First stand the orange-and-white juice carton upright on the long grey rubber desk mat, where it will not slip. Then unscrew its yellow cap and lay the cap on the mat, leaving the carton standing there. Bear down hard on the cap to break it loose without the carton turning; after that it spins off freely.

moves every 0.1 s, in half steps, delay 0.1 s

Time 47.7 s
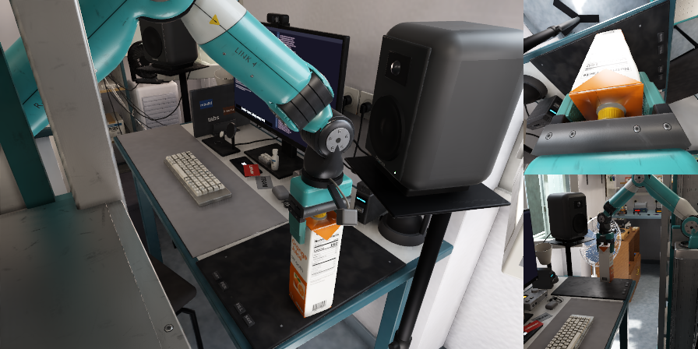C529 R524600375500600500408500460067e470496357

R500498500500500500497
hold
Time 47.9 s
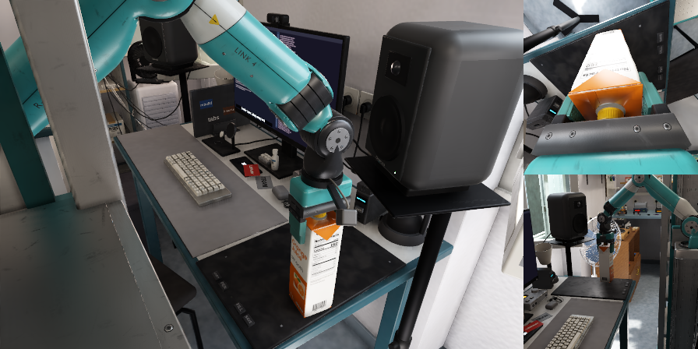C529 R524600375500600500408500460067e470496356

R500498500500500500497
hold
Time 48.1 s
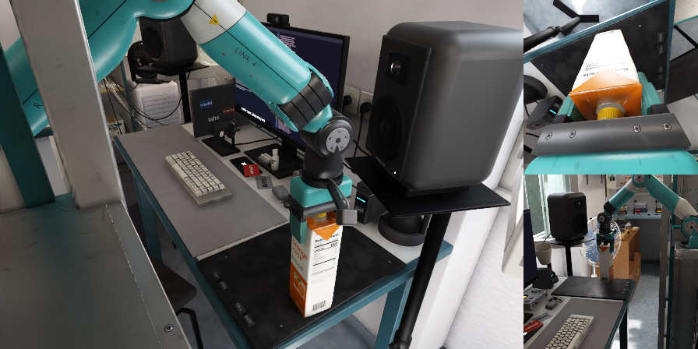C529 R524600375500600500408500460066e470496357

R500498500500500500497
hold
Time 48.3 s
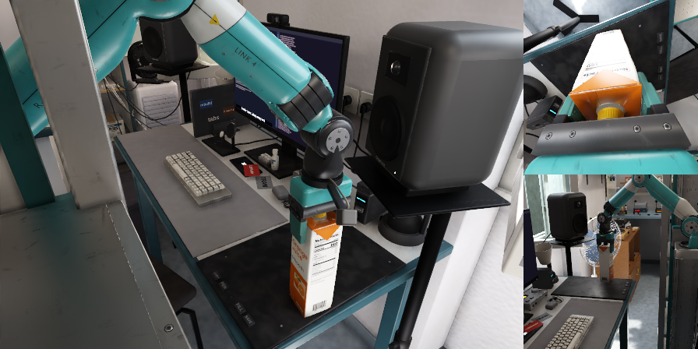C529 R524600375500600500408500460066e470496357

hold
hold
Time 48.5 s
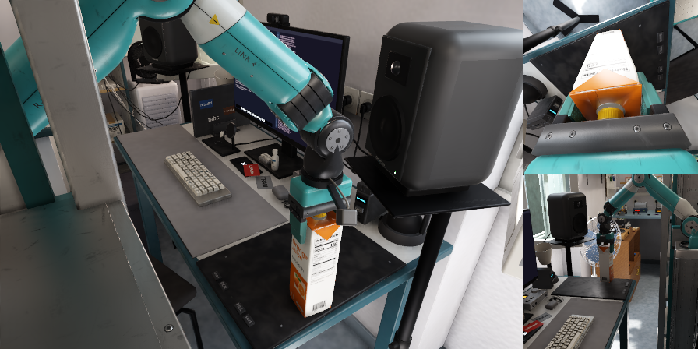C529 R524600375500600500408500460066e470496357

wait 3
R500490500500504500500
R500482500500512500500
R498470505499524498500
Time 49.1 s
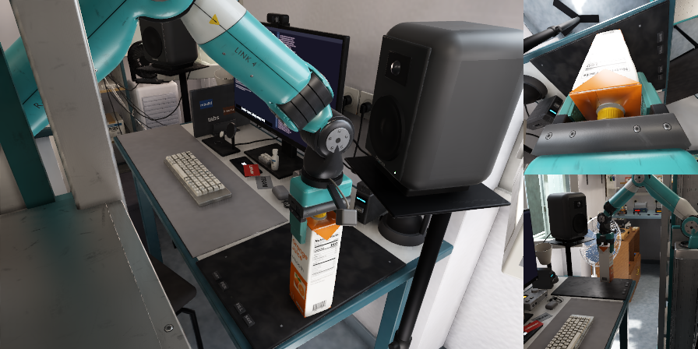C529 R524599375499600500408500462066e470496356

R494464513499534498500
R489462526500538500500
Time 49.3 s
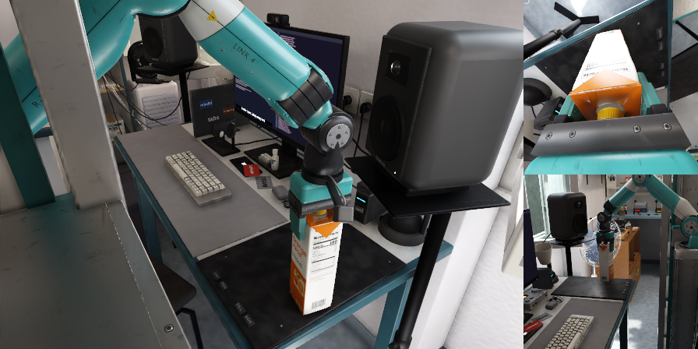C529 R524597375500600500405500468065e469495356

R482468537500540500500
R476480550500540500500
